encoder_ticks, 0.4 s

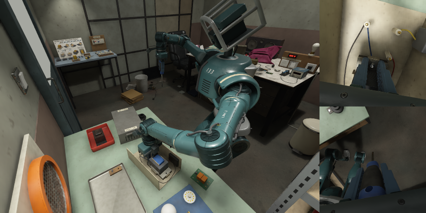R joints 120 60 -94 116 -67 102 -143, 369 -249 297, 0 1 -100, 36 -93 -1, 32. L joints 92 62 -112 110 -96 71 4, 412 297 35, 0 1 -100, -70 -71 0, 19. Torso joints 373. Base. Camera 335 763 662, 5 -83 -56, -100 -3 -3
3413,2731,974,3371,1290,3210,423,32,3093,2754,771,3297,951,2855,2097,19,373,0,0,2048

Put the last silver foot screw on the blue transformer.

3413,2731,974,3371,1290,3211,423,0,3146,2775,808,3322,997,2927,2090,19,373,0,0,2048
